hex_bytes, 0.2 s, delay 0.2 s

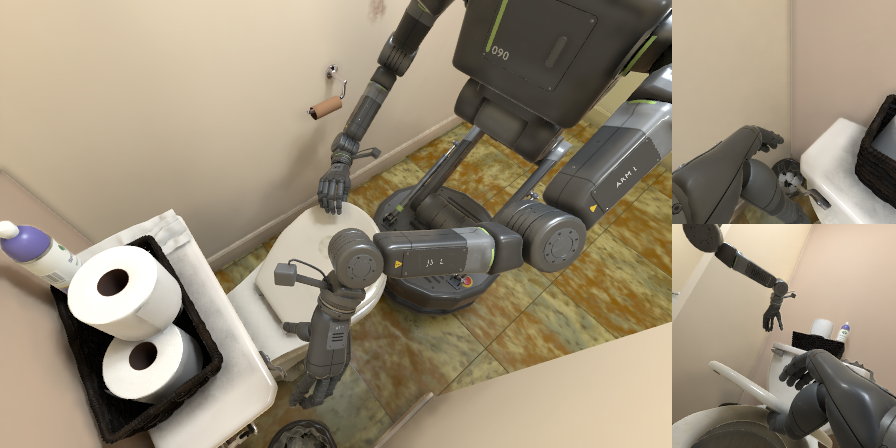R 32 784 539, 1 58 -81, -31 -77 -55, 45, tips 16 17 124, 21 77 126, 4 77 125, -12 78 122, -28 80 109. L -56 595 99, -53 85 -5, -20 -7 98, 96, tips 15 12 123, 21 -106 124, 4 -106 125, -13 -107 122, -28 -104 102. Camera 1350, 2 85 53, 100 -3 0

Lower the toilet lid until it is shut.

80B6A08D983D70A7BDB197F38057FB800800800800800800800800800800800800800800800800800800000800800800800800800800800800800800800800800800
